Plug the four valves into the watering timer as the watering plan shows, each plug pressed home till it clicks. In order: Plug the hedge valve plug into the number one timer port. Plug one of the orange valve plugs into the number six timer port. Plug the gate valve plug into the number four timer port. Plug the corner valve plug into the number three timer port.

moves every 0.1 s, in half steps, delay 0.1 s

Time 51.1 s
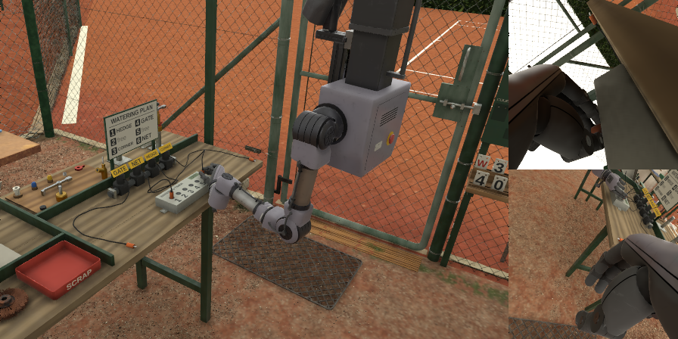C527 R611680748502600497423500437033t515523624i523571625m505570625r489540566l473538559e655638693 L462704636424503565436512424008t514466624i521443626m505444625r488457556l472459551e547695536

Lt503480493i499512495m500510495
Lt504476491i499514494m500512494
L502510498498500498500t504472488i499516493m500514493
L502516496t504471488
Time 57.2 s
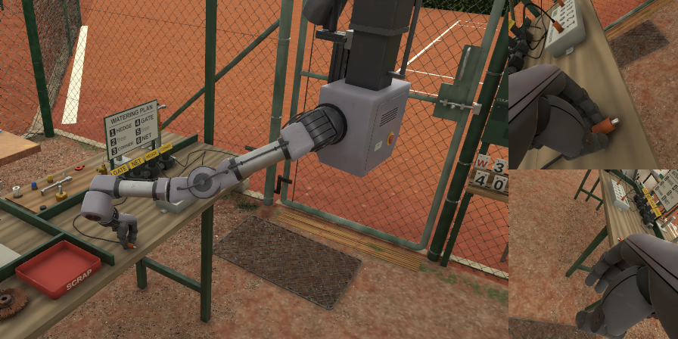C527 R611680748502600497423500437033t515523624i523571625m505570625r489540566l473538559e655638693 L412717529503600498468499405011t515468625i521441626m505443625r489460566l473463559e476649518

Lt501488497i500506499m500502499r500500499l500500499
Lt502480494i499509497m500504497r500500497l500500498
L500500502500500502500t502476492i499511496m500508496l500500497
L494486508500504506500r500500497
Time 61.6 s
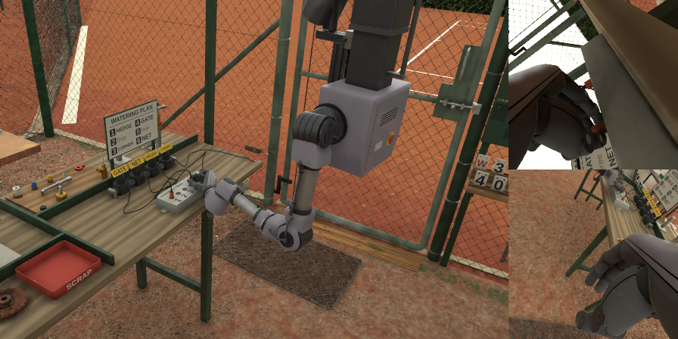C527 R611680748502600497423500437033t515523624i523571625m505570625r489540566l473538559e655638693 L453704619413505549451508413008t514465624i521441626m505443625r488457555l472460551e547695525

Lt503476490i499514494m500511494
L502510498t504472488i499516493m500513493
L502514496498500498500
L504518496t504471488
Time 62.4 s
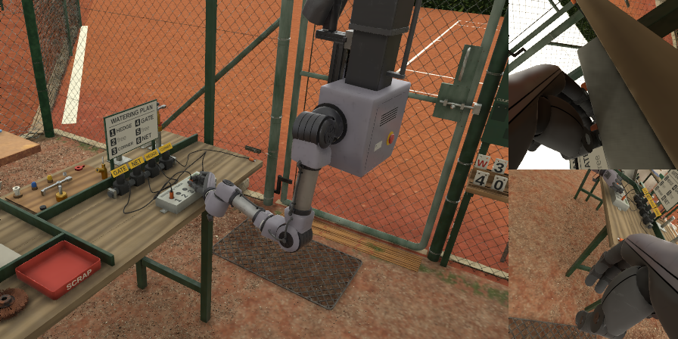C527 R611680748502600497423500437033t515523624i523571625m505570625r489540566l473538559e655638693 L453706618413505550451508413007t513463624i522440626m505443625r488457555l472460551e547695524

hold
hold
L502512498498500500500
L502504502t504482492i499511495m500508495r500501503l500501502
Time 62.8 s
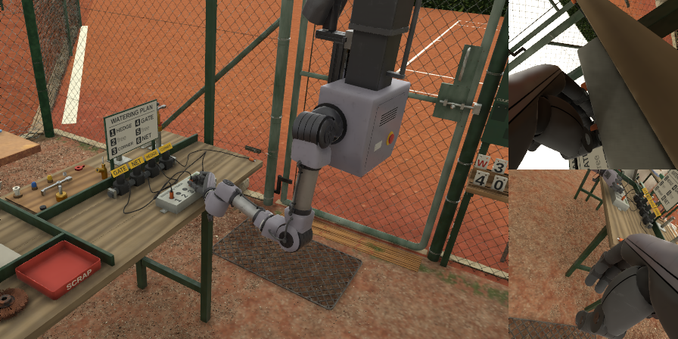C527 R611680748502600497423500437033t515523624i523571625m505570625r489540566l473538559e655638693 L453706618413505549451508413007t513463624i522440626m505442625r488457555l472460551e547695524

L500500504500500500500t502499498i500499498m500496499r500501505l501502505
L502496504t501512500i501490499m500488500r500502510l500501506
L510494498t501513501i501488500m500486501l500500506
L520490493t501514501i501489500m500489501l500501505
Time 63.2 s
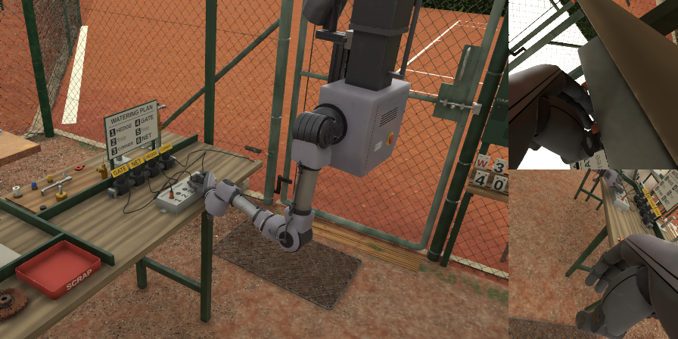C527 R611680748502600497423500437033t515523624i523571625m505570625r489540566l473538559e655638693 L453705619413505549451508413018t515469624i522436625m505436625r489459563l473462556e547695525

L531478485t500506500i500496500m500496500l500501503
L537462476t500501500
L533442475
L523428473i500501500
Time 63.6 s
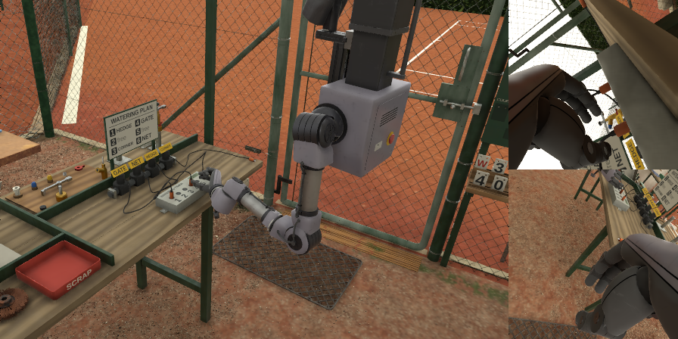C527 R611680748502600497423500437033t515523624i523571625m505570625r489540566l473538559e655638693 L460699615413505549451508413034t515478624i523429625m505429625r489460566l473462560e553695522

L513418467t500499500
L508416458
L504414448
L502418446
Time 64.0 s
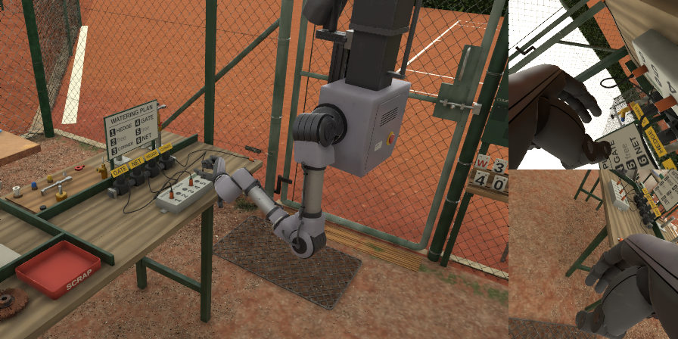C527 R611680748502600497423500437033t515523624i523571625m505570625r489540566l473538559e655638693 L462682607413505549451508413033t515477624i523430625m505429625r489460566l473462560e556694516

L500434458
L501452474
L501474488
hold
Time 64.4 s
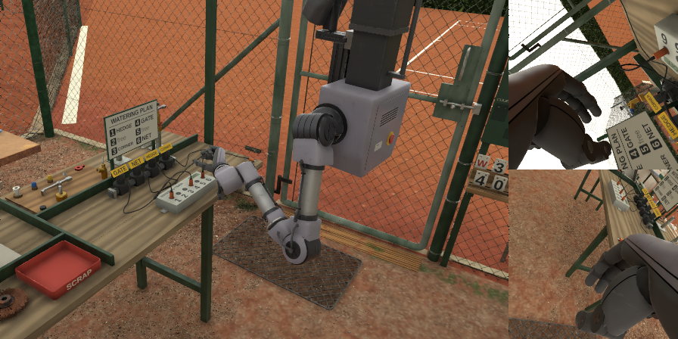C527 R611680748502600497423500437033t515523624i523571625m505570625r489540566l473538559e655638693 L463669599413505550451508413033t515477624i523430625m505429625r489460566l473462560e550691504

hold
hold
hold
hold
L498502498
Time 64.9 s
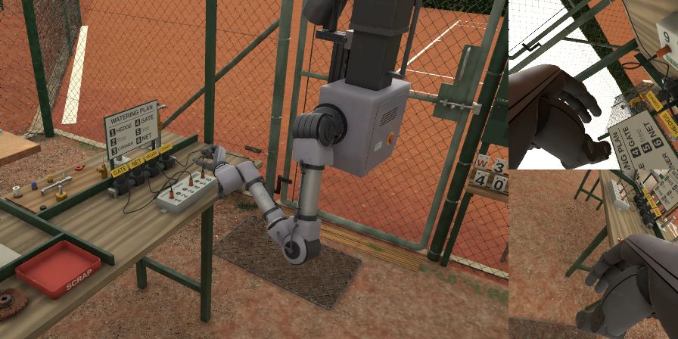C527 R611680748502600497423500437033t515523624i523571625m505570625r489540566l473538559e655638693 L463669599413505549451508413033t515477624i523430625m505429625r489460566l473462560e550690503

hold
hold
hold
B500501501
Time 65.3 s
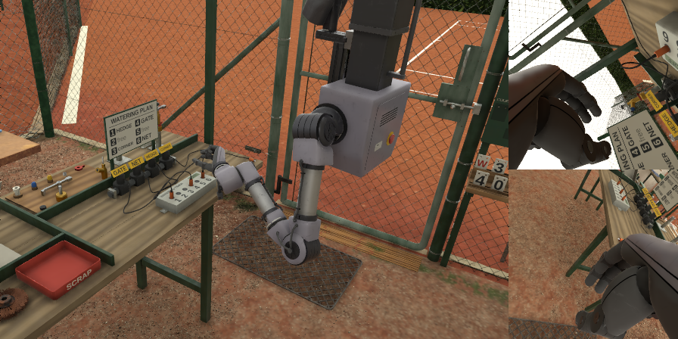C527 R611680748502600497423500437033t515523624i523571625m505570625r489540566l473538559e655638693 L462669599413505549451508413033t515477624i523430625m505429625r489460566l473462560e549690502

B502507506
B507518517
B511532529
B515543540
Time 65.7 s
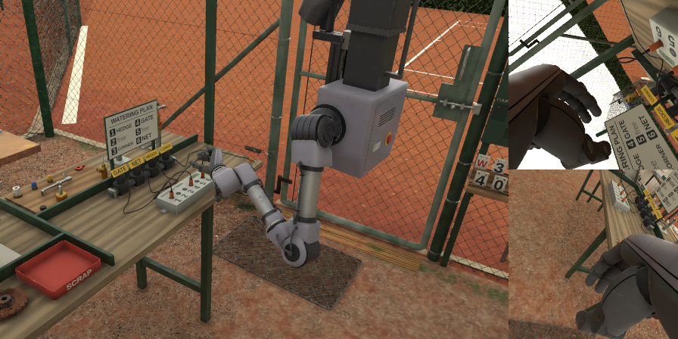C527 R602679746503600497425500434033t515523624i523571625m505570625r489540566l473538559e649638693 L458669592412505546454509412033t515477624i523430625m505429625r489460566l473462560e548690499

B517552547
B519558553
B520560555
B519558553
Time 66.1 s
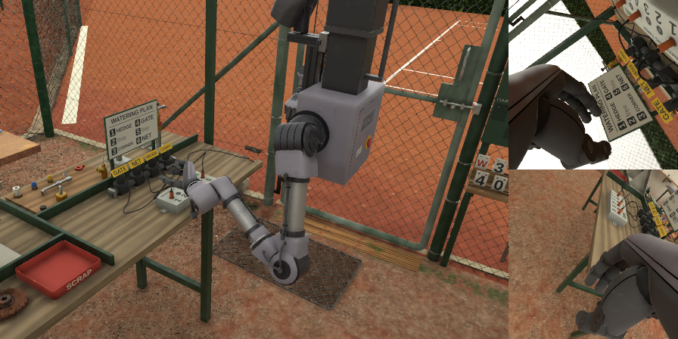C527 R555680731503600497435500424033t515523624i523571625m505570625r489540566l473538559e613638687 L436669558406505533467508406033t515477624i523430625m505429625r489460566l473462560e539690481

B517554549
B515548544
B512537535
B509525524
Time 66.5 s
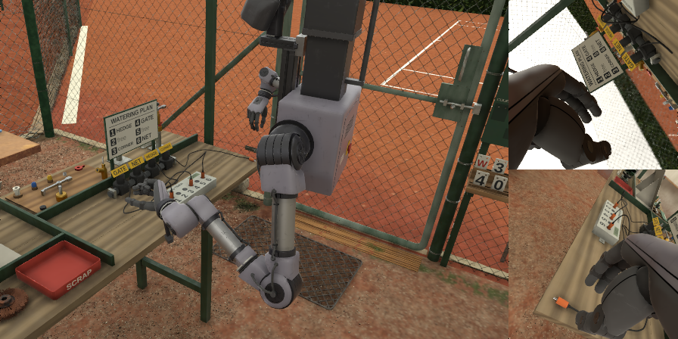C527 R514680711503600497446500416033t515523624i523571625m505570625r489540566l473538559e576638674 L419669523402505520480508402033t515477624i523430625m505429625r489460566l473462560e533690460

B504512511
hold
hold
hold
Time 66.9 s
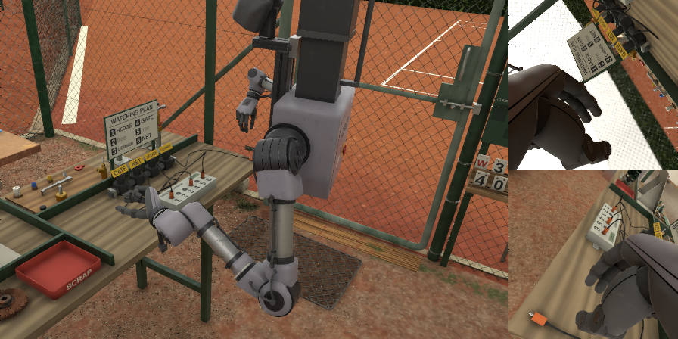C527 R506680706503600498449500414033t515523624i523571625m505570625r489540566l473538559e565638669 L417669515402505517483508402033t515477624i523430625m505429625r489460566l473462560e532690453

hold
hold
hold
R502522500
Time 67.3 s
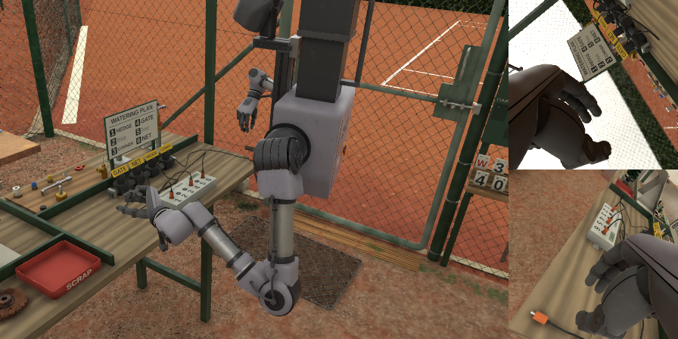C527 R506680706503600498449500414033t515523624i523571625m505570625r489540566l473538559e566638670 L417669515402505517483508402033t515477624i523430625m505429625r489460566l473462560e532690454

R502546500
R504570500
R504582500
R504588500
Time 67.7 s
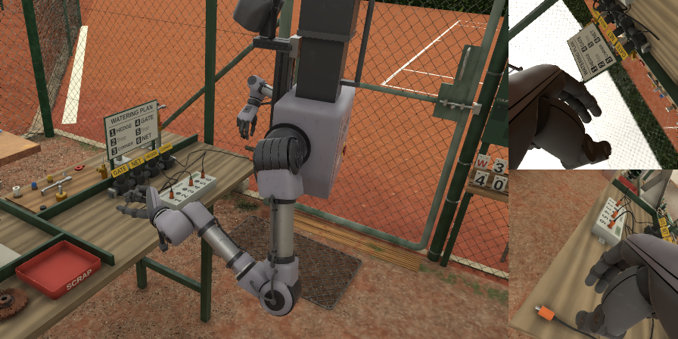C527 R507691706503600497449499414033t515523624i523571625m505570625r489540566l473538559e565642668 L417669515402505517484508402033t515477624i523430625m505429625r489460566l473462560e532690454

R502588500
R500570500502500500500
R500550500
R500526500
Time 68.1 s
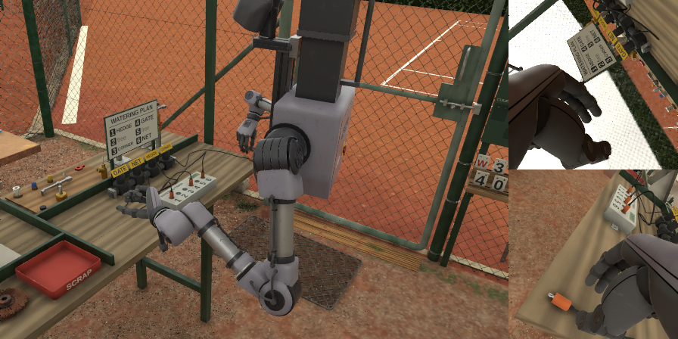C527 R507707706503600497449499414033t515523624i523571625m505570625r489540566l473538559e560650665 L417669515402505517484508402033t515477624i523430625m505429625r489460566l473462560e532690454

R500508500
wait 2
R500500500
hold
R502500502
hold
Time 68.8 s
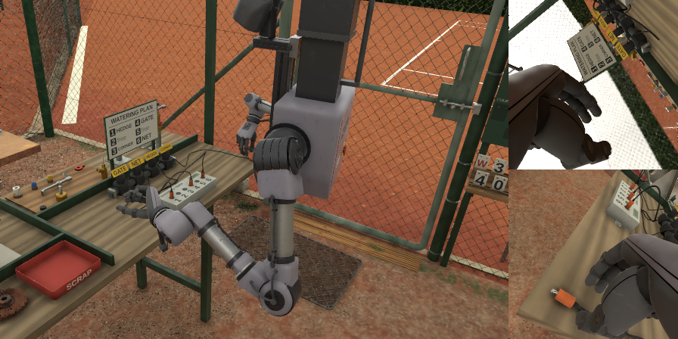C527 R507709706503600498449500414033t515523624i523571625m505570625r489540566l473538559e559651664 L417669515402505517484508402033t515477624i523430625m505429625r489460566l473462560e532690454

hold
hold
R508514494500502500500i500499500m500498500
R516528489t500504500i500495500m500495500
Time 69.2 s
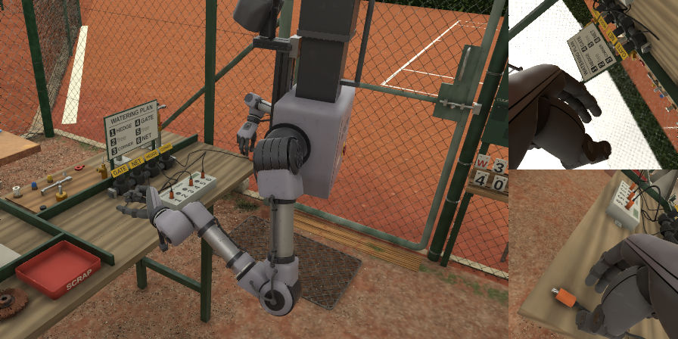C527 R508709706503600498449500414033t515523624i523571625m505570625r489540566l473538559e559651664 L417669515402505517484508402033t515477624i523430625m505429625r489460566l473462560e532690454

R516538489500502500500
R510536492i500495500m500495500
R502522496t500503500i500495500m500495500
R502508500t500503500i500495500m500495500
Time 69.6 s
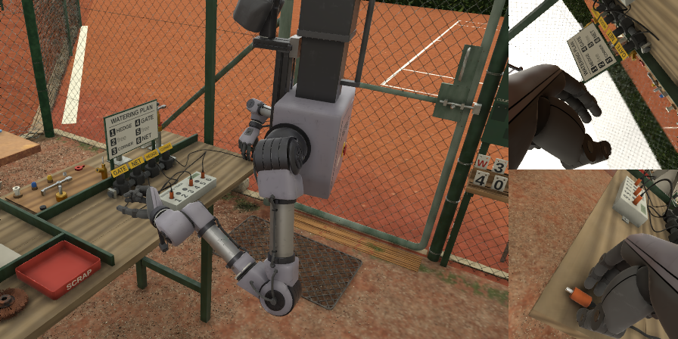C527 R510716704503600498447500415024t515526624i522566625m505565625r489540566l473538559e562653663 L417669515402505517484508402033t515477624i523430625m505429625r489460566l473462560e532690454

Rt500503500i500495500m500495500
Rt500504500i500495500m500495500
Rt500504500i500495500m500495500
Rt500504500i500495500m500495500
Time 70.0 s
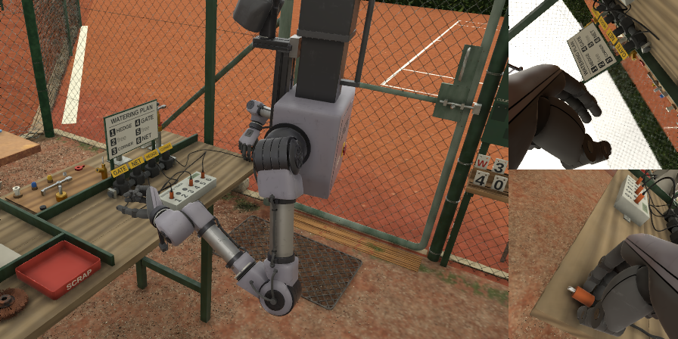C527 R510717704503600498448500415016t515528624i522560625m505559625r489540566l473538559e562654663 L417669515402505517484508402033t515477624i523430625m505429625r489460566l473462560e532690454

Rt500505500i499495500m500495500
Rt500501500i500499500m500495500
Rt500503499i500498499m500500499
Rt501510497i500495498m500498498r500500499l500500499
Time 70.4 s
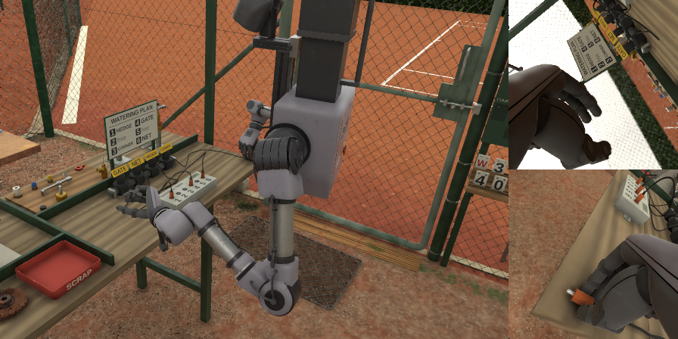C527 R510717705503600498448500415011t515530625i521557626m505554625r489540566l473538559e562654663 L417669515402505517484508402033t515477624i523430625m505429625r489460566l473462560e532690454

R498500498500500502500t501518495i499491497m500495497r500500497l500500497
R488484499502498506500t502522493i499489496m500492496
R476460499506494508500r500500497
R460438490509488514500t502520493i499488495m500491495r500500497l500500498
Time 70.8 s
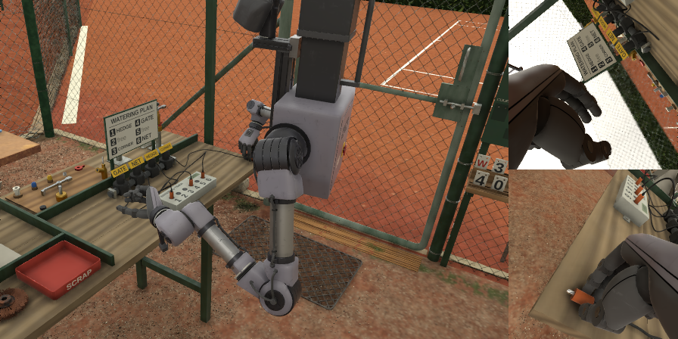C527 R509716704501600499448500415008t515532624i521556626m505554625r489540563l473538557e563653663 L417669515402505517484508402033t515477624i523430625m505429625r489460566l473462560e532690454

R445426472511486520500m500491496l500500498
R438430451511486522500r500500497l500500498
R437436435511486524500i499488496r500501497l500501498
R437446425511486526500
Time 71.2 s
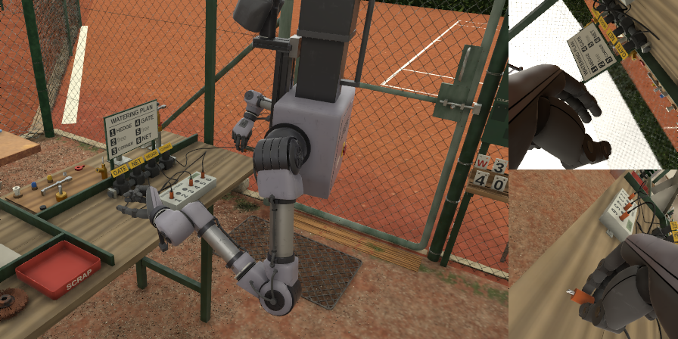C527 R498702699489599507456501410008t515532624i521556625m505554625r489540560l473538555e570648665 L417669515402505517483508402033t515477624i523430625m505429625r489460566l473462560e532690454

R438454419509486528500t502521493m500491496r500501497l500501498
R440460415509488528500
R442464412509490528500
R444470410509490530500i499487495m500490495r500501499l500501499
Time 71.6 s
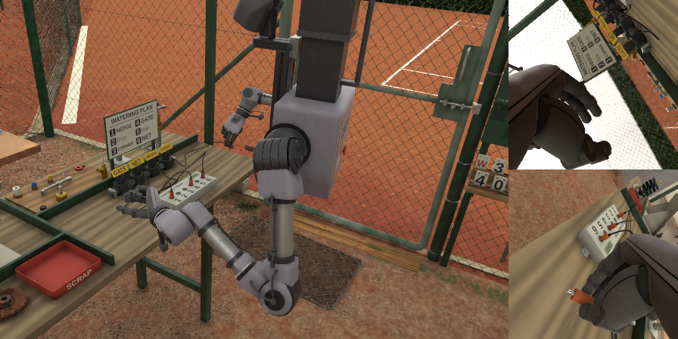C527 R484691682470595513465502406008t515532624i521556626m505554625r488541557l473539552e577641667 L417669515402505517484508402033t515477624i523430625m505429625r489460566l473462560e532690454

R444474408509490532500
R446478408507492532500
R444482402507494532500
R446486400510496534500
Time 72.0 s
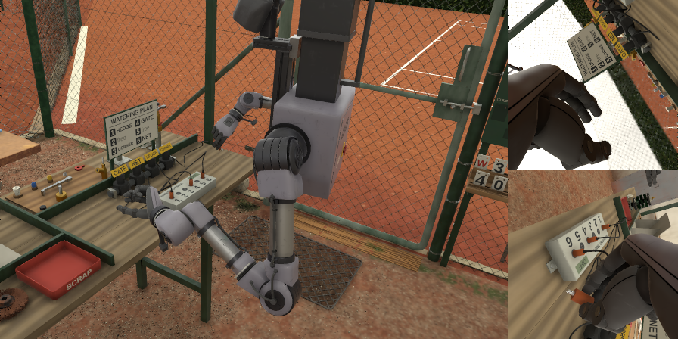C527 R472685664450585517471502404008t514532624i521556626m505554625r488542556l472540552e580642666 L417669515402505517484508402033t515477624i523430625m505429625r489460566l473462560e532690454

R447488398510496534500
R452494400507498532500
R452498400508500534500
R455504398510500534500
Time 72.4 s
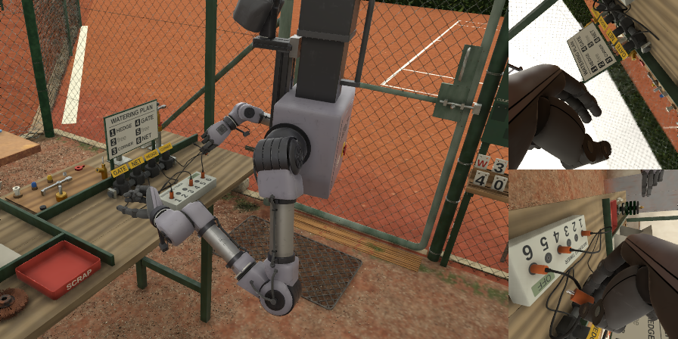C527 R460682642431570520473502404008t514532624i521556626m505554625r488542556l472540552e575666652 L417669515402505517484508402033t515477624i523430625m505429625r489460566l473462560e532690454

R459510396509502532500
R465522393507504532500
R475534397507506532500
R493542424507506526500
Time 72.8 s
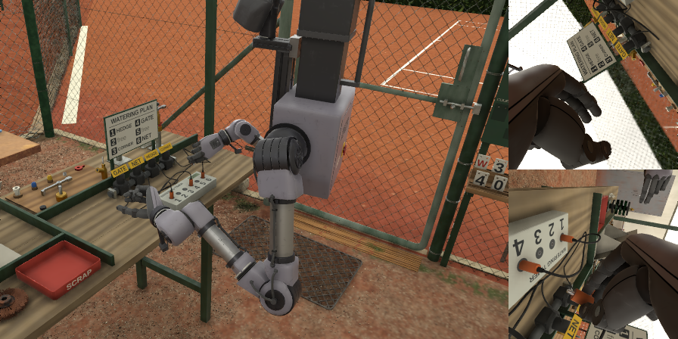C527 R451684621417550525472501404008t515532624i521556626m505554625r488542556l472540552e565692612 L417669515402505517484508402033t515477624i523430625m505429625r489460566l473462560e532690454

R504542454505504518500
R507526482502502510500
hold
hold
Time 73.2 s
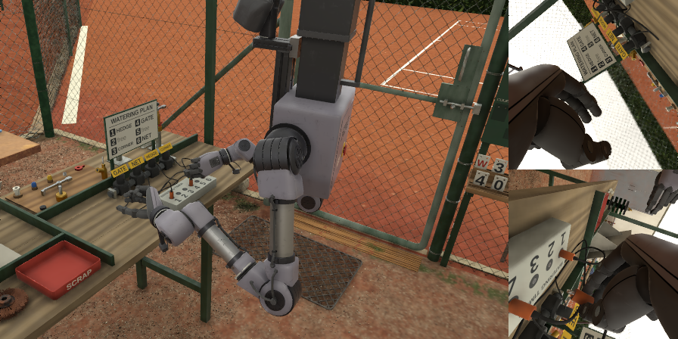C527 R450691610412537530468501405008t515532624i521556626m505554625r488542556l472540552e567695585 L417669515402505517484508402033t515477624i523430625m505429625r489460566l473462560e532690454

hold
hold
hold
R492514498501500512500
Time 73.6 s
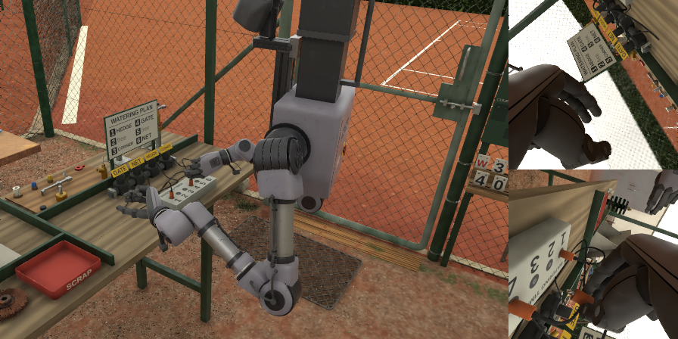C527 R450691610412537529468500405008t515532624i521556626m505554625r488542556l472540552e567695585 L417669515402505517484508402033t515477624i523430625m505429625r489460566l473462560e532690454

R488528499501500526500
R490536500503500532500
R494536502504500534500
R498536500504500534500
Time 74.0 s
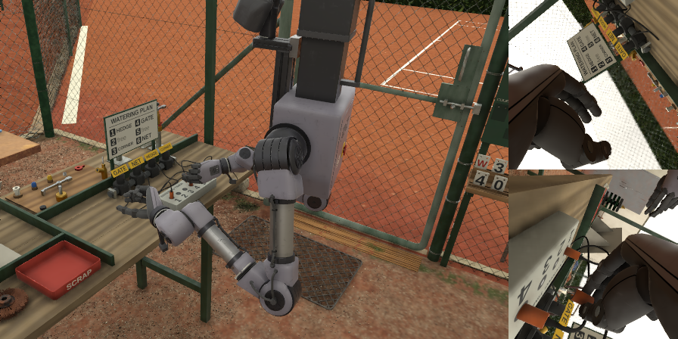C527 R448696610407520530469496405008t514532624i521556626m505554625r488542556l472540552e572695587 L417669515402505517484508402033t515477624i523430625m505429625r489460566l473462560e532690454

R502536500503502530500
R502530502503502518500
R500522502
R500516500
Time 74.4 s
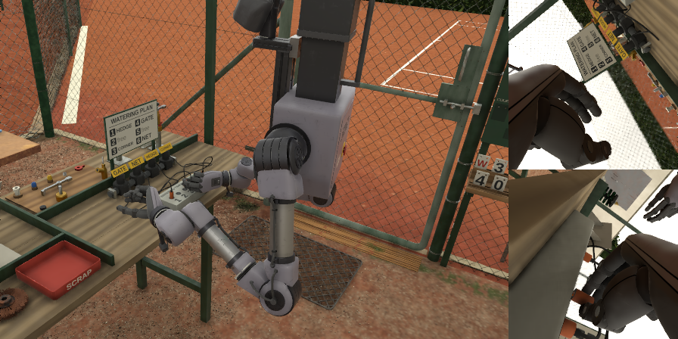C527 R448702610405503531469492405008t514532624i521556626m505554625r488542556l472540552e578694593 L417669515402505517484508402033t515477624i523430625m505429625r489460566l473462560e532690454

R502516500
R502512500
hold
hold
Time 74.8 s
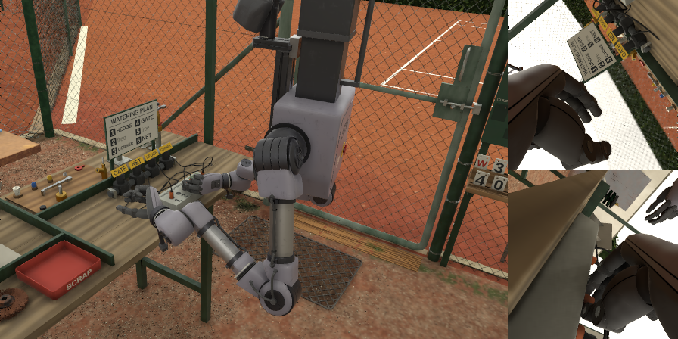C527 R448704610405503531469492405007t514532624i521556626m505553625r488542556l472540552e578693594 L417669515402505517484508402033t515477624i523430625m505429625r489460566l473462560e532690454

hold
R504510502t504527489i499484493m500487493r500501500l500501499
R506514502t504529488i499483493
R506518502500498496500m500486493
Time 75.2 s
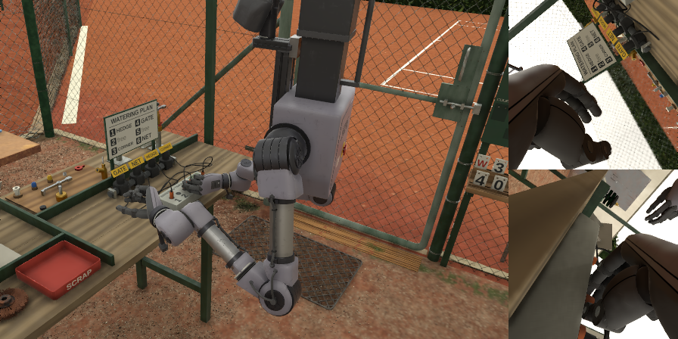C527 R448704610405502531469492405007t514533624i521556626m505553625r488543556l472540551e578693594 L417669515402505517484508402033t515477624i523430625m505429625r489460566l473462560e532690454

R506522502
R508524504
R508520504500500496500
hold
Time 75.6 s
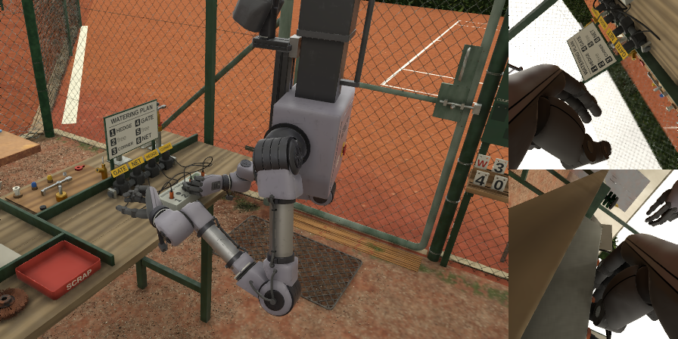C527 R448706610405503530470492405007t514534624i521557626m505554626r488543556l472541551e579693595 L417669515402505517484508402033t515477624i523430625m505429625r489460566l473462560e532690454

hold
R504512502500502498500i498481493m500485492
R500506500t504519493i499489495m500492495r500499502l500499502
R500502498t502503498i500504499m500506498r500497506l500499504
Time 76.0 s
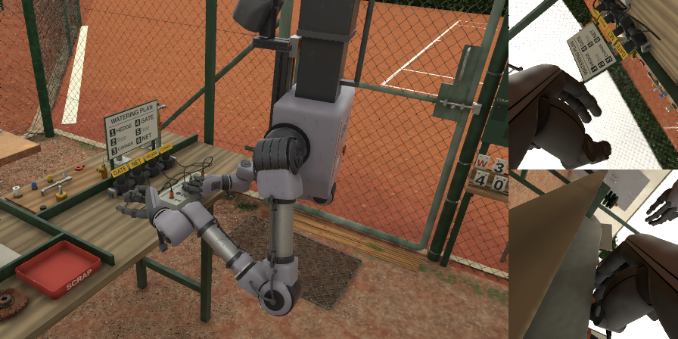C527 R448706610405503531469492405007t513534624i521557627m505554626r488543556l472541551e579693595 L417669515402505517484508402033t515477624i523430625m505429625r489460566l473462560e532690454

R500500500500500500500t501491501i501511499m500515500r500499507l501497506
R508498496t501489500i501514499m500516500r500497507l500499505
R520492491t501488501i501512500m500513501r500499505l500499504
R533478486t500494500i501506500m500505500l500499503
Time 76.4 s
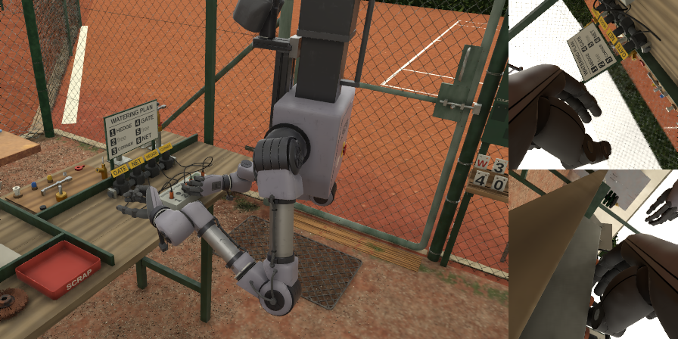C527 R449705609405503531469492405028t515526624i522568625m505569625r489540564l473538557e579693594 L417669515402505517483508402033t515477624i523430625m505429625r489460566l473462560e532690454

R542462490500498498500t500499500i500501500m500501500
R533444511498490494500m500499500
R516432537497482488500
R497436570495478486500
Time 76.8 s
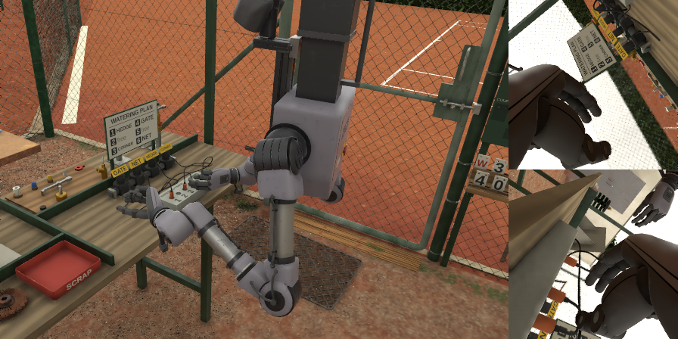C527 R456696609404506526473492404033t515523624i523571625m505571625r489540566l473537559e587691597 L417669515402505517483508402033t515477624i523430625m505429625r489460566l473462560e532690454

R490448593495476484500
R491462605495478482500
R493466608495480482500
R499468606495484482500
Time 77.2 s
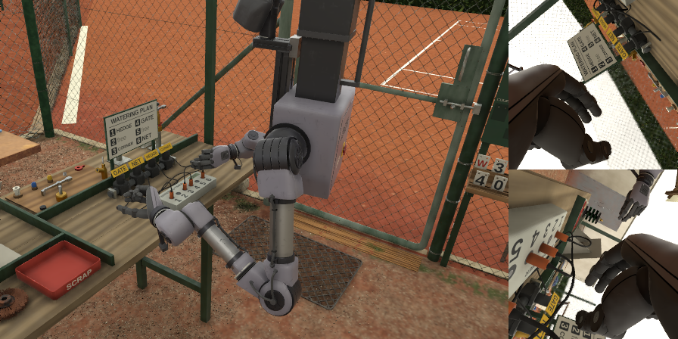C527 R455687628402520509489490401033t515523624i523571625m505571625r489540566l473537559e585677636 L417669515402505517483508402033t515477624i523430625m505429625r489460566l473462560e532690454

R505468604495486484500
R518468599495488484500
R530468593495490484500
R537472568495492488500
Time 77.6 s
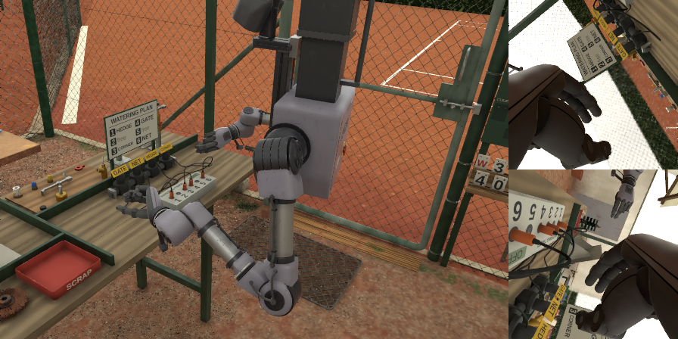C527 R457680650405532499497488401033t515523624i523571625m505571625r489540566l473537559e581654659 L417669515402505517483508402033t515477624i523430625m505429625r489460566l473462560e532690454

R534480543496496492500
R521490519498498496500
hold
hold
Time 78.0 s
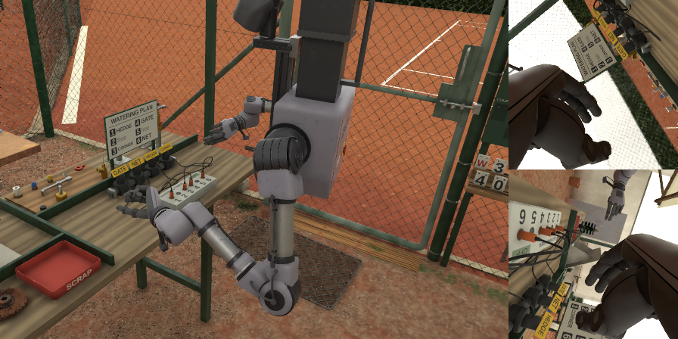C527 R463677658407537495500486401033t515523624i523571625m505571625r489540566l473537559e582640666 L417669515402505517483508402033t515477624i523430625m505429625r489460566l473462560e532690454

R500500498
hold
hold
hold
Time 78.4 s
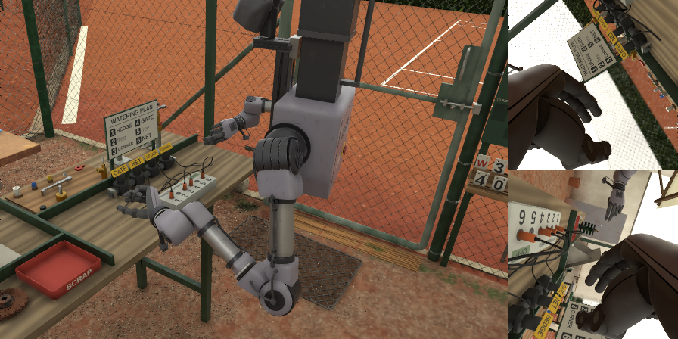C527 R463676658407536495500486401033t515523624i523571625m505571625r489540566l473537559e582640666 L417669515402505517484508402033t515477624i523430625m505429625r489460566l473462560e532690454

hold
hold
hold
hold
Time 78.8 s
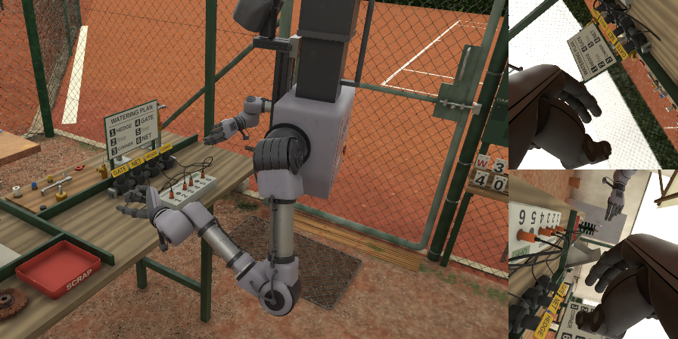C527 R463677658407536495500486401033t515523624i523571625m505571625r489540566l473537559e582640666 L417669515402505517484508402033t515477624i523430625m505429625r489460566l473462560e532690454

hold
hold
hold
hold
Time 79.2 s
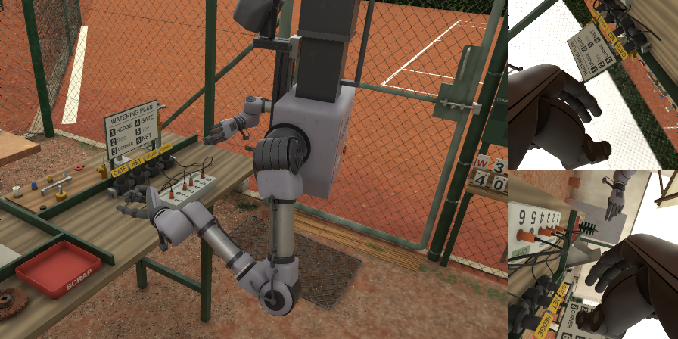C527 R463677658407536495500486401033t515523624i523571625m505571625r489540566l473537559e582640666 L417669515402505517484508402033t515477624i523430625m505429625r489460566l473462560e532690454

done
